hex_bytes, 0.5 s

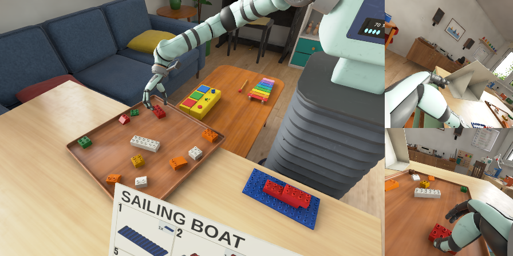R -131 497 635, 26 88 -39, -83 0 -56, 43, tips 12 11 105, 17 67 105, 4 68 105. L 561 396 113, -89 16 43, 43 -5 90, 81, tips 13 10 103, 18 -89 104, 3 -89 105. Base. Camera 549, 0 70 71, 100 0 0

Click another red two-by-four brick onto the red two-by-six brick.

75C80994A804806801BBE8008A18008027688007FF76A801800800800800800800000800800800800800800800800800800800800
